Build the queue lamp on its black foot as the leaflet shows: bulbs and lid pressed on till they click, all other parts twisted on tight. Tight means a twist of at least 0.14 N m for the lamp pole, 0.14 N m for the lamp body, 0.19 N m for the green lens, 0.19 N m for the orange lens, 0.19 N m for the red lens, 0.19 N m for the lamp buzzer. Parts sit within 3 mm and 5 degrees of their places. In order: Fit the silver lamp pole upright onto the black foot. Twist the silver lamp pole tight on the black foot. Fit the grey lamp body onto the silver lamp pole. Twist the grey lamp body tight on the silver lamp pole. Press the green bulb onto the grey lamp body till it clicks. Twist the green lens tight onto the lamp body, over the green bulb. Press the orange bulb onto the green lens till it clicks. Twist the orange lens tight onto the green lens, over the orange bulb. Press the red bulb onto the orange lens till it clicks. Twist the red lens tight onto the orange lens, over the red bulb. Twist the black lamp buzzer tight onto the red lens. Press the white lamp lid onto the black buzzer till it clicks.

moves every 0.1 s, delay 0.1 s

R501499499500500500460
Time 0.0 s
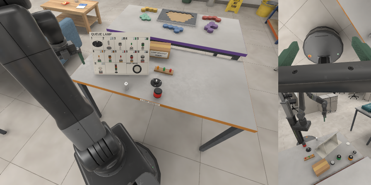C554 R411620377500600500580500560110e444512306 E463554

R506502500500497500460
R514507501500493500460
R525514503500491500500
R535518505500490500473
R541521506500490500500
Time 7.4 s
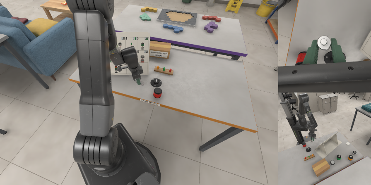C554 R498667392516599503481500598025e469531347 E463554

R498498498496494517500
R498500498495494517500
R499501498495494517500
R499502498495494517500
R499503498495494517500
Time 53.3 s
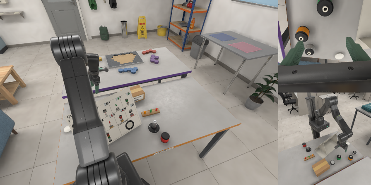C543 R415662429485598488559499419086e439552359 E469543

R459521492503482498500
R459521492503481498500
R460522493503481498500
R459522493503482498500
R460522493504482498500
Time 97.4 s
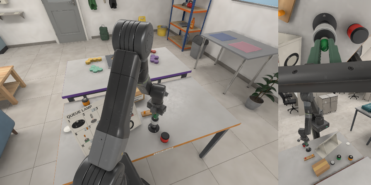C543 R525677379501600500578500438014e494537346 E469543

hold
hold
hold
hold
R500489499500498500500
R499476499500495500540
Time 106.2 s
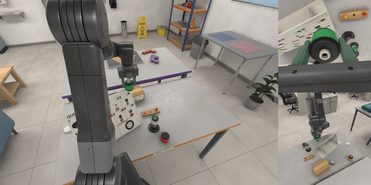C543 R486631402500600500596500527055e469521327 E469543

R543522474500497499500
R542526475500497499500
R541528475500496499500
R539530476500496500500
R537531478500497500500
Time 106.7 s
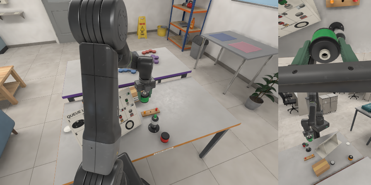C543 R509644389500600500594500533055e479522328 E469543

R531532481500497499500
R525529484500496499500
R516524489500496499500
R508518494500497499500
R502509497
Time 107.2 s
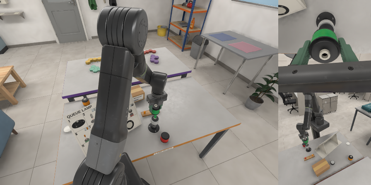C543 R525660380500600500592500540055e490528335 E469543

hold
R500499499
hold
R499501500
R499507499
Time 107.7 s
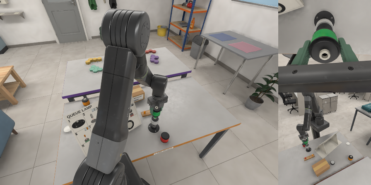C543 R526663379500600500591500541055e491529336 E469543

R499514499
R500518499
R500518499
R499517499
R499516499
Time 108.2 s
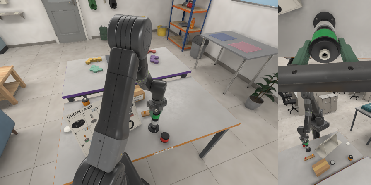C543 R526671379500600500591500541055e493533341 E469543

R499512499
R500507500
R500504499
R499504499
R499502499
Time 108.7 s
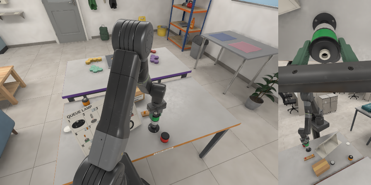C543 R526676379501600500591499541055e494537345 E469543

hold
hold
R499502499500523501500
R499502499500546501500
R499502499500555500500
R499502499500556500500
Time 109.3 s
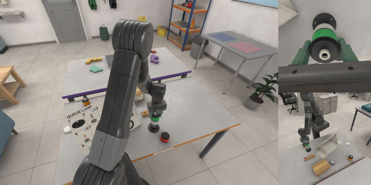C543 R526677379500600500600500509055e495537346 E469543

R499502499501556500500
R499502499501556500500
R499502499500557500500
R499502499500553501500
R499502499501533500500
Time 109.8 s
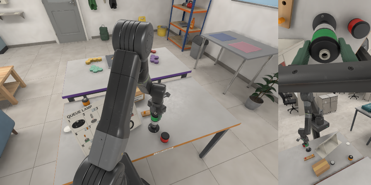C543 R526677379500600499559499419055e495537346 E469543

R499501499501513500500
R499501499500504500500
hold
hold
R499501499500501500519
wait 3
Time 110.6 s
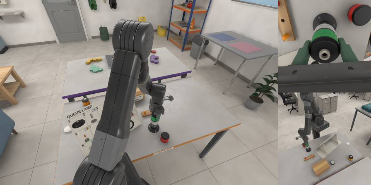C543 R526677379500600500534500406055e495537346 E469543

hold
R499500499500501500500
hold
hold
hold
R500487499500496501500
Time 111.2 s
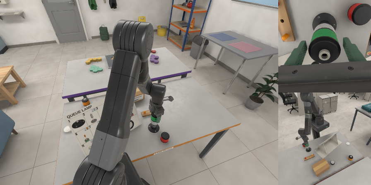C543 R525678379500600500533500406074e495538346 E469543

R499474499499492502496
R498461500499491503500
R497454503499490503500
R492454513499490503496
R486461524498490503500
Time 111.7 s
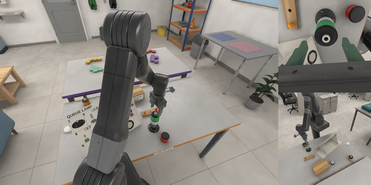C543 R525660380496600498547500412066e492530337 E469543

R480476536498490502496
R477493542498491502500
R478513541498491503496
R481528537498490503500
R484540528498490503496
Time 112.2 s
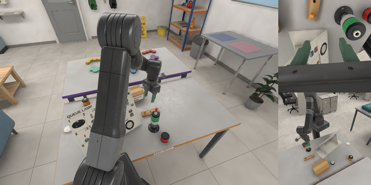C543 R515655400492599493562499421058e486532342 E469543

R488546519499491502500
R493549511499491502496
R496550506499490502500
R498547502499490502496
R498541500498491502500
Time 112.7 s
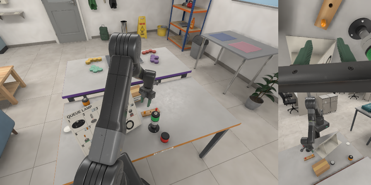C543 R510681409490599488575500434046e487551361 E469543

R499532499498491502496
R499524499498491501500
R500512498499494501500
hold
R500499498
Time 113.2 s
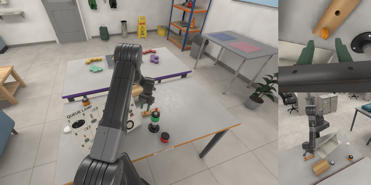C543 R510695409489598483584500445042e488563369 E469543

hold
hold
hold
R500511499500500500485
R500522499
R500524499
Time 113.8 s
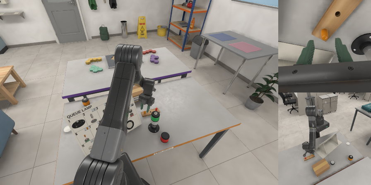C543 R509698409489598483584500445042e489564370 E469543

R500518499
R500510499
hold
hold
R499499499501500500473
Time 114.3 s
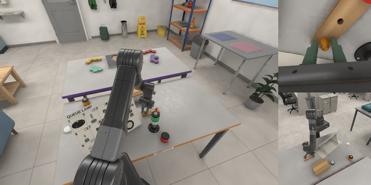C543 R510705409489598483584500445027e489571373 E469543

hold
hold
R500499499
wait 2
R500489499
R500477499
R500464497
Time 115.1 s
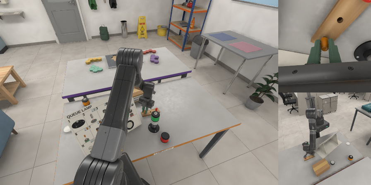C543 R510702409489598484584500445014e489569373 E469543

R501457495
R503451493
R504450491
R506450486
R509453481
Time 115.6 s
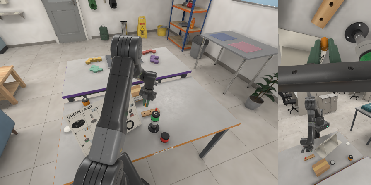C543 R511678406489598484584501445014e488553362 E469543

R513458474
R515463469
R518470464
R519477461
R519488463
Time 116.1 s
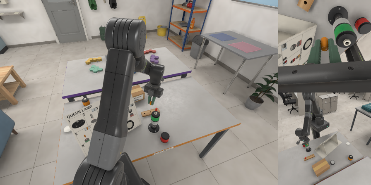C543 R519658390489598484584501445014e490536346 E469543

R516497468
R510505479499499499500
R505510489
R502508495
hold
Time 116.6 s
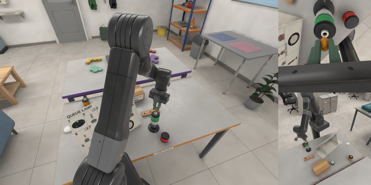C543 R525659379489598483584500446014e493532340 E469543

hold
hold
R499506500
R499511499
R499510499
R499505499
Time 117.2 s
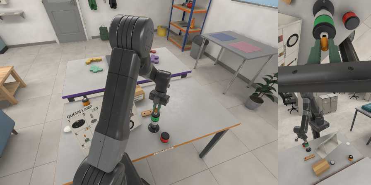C543 R525662378489598483584500446014e494534341 E469543

R499504499
R500504499
hold
hold
R499500499500500500511
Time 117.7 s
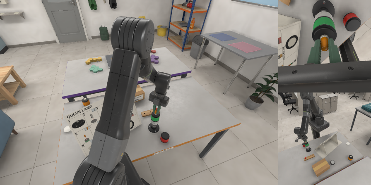C543 R525664378489598483584500446014e495535343 E469543

hold
hold
hold
hold
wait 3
R500499500505500497500
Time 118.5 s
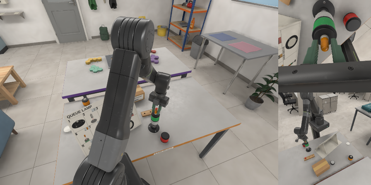C543 R525665378489598483584500446025e495535343 E469543

R501499500510500494500
R500499500512500493500
R500499500511500493500
R500499500
R500499500502500499500
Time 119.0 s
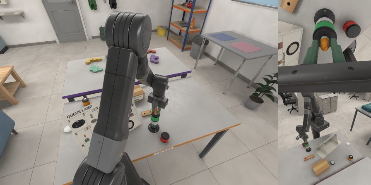C543 R525664379499600498584500446025e492531338 E469543

hold
hold
R499499499
hold
R499499499500500499475
hold
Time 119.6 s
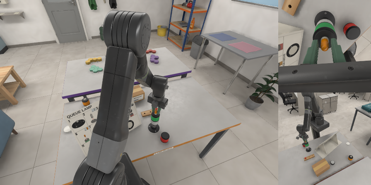C543 R526664379500600500584500446025e492530338 E469543

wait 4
R500500499
R500501499
R500502499
hold
hold
R499506499
R499510499
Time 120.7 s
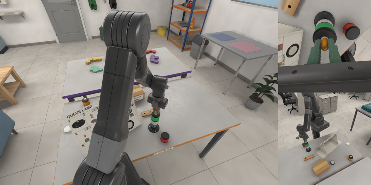C543 R526664379500600500584500446014e492530338 E469543

R499513499
R499515499
hold
R499514499
hold
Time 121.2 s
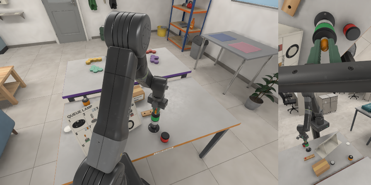C543 R526665380501600500584500446014e492531339 E469543

hold
R499507499
R499502499
R499499499
R499498499
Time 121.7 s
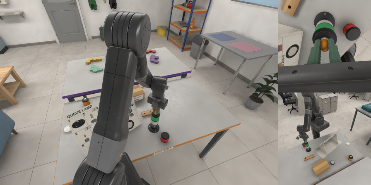C543 R526665379501600500584500446014e492531338 E469543

R499497499
hold
hold
R499497499500500501520
hold
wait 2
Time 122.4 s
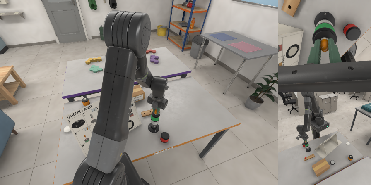C543 R526665379500600500584500446014e491530338 E469543

hold
hold
hold
hold
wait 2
R500489499500497500500
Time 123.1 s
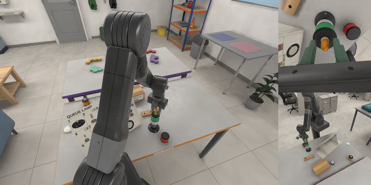C543 R526665379500600500584500446034e492530338 E469543

R499476499500494500540
R493464502500493499540
R486457506500493499540
R476456511500493500540
R469460514500492500526
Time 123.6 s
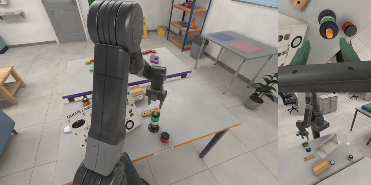C543 R522648381501600500589500455071e486524329 E469543

R463465517500492500500
R460469519500493501500
R458474520500493501500
R456479521500493500500
R453485522500493500500
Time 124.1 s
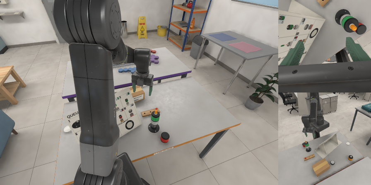C543 R501631391500600500595500468086e475519321 E469543

R452490522500492500500
R451497522500492501500
R451502522500493501500
R452507521500493500500
R452510521501493500500
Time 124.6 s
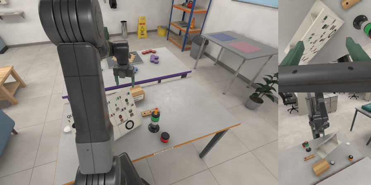C543 R475629404500600499598499482086e466520325 E469543

R452514520501493501500
R453517519500492501500
R454520518500492501500
R455521517501493500500
R456523516501493500500
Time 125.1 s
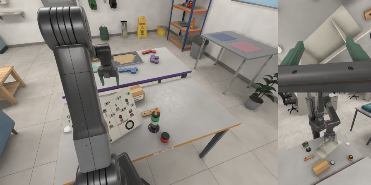C543 R450638415500600500600500496086e454528337 E469543

R456524516500493501500
R456526516500493501500
R457527516501492500500
R458528515501492500500
R458528514500493501500
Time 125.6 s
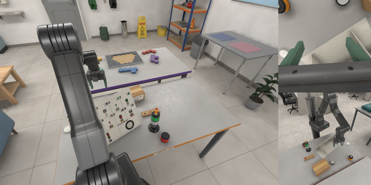C543 R427653424501600500600499510086e441540348 E469543

R459529514500493501500
R459530513501493500500
R459531513501493500500
R460532513500492501500
R461533513500492501500
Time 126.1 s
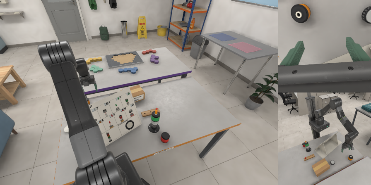C543 R404669432501600500597499523086e427557357 E469543

R463534512501493500500
R468532509501493500500
R475529507500493501500
R484523505500493501500
R491517503501493500500
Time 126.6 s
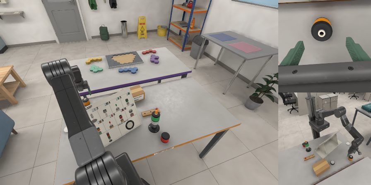C543 R387687438500600499593500536086e416578363 E469543

R496508501501495500500
hold
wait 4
R501499499
hold
hold
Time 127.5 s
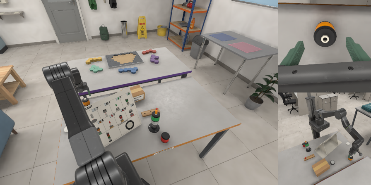C543 R386690439500600500591500541086e414583364 E469543

hold
R501511499
R501524499500500500496
R501529499
R501524499
R501520499500500501496
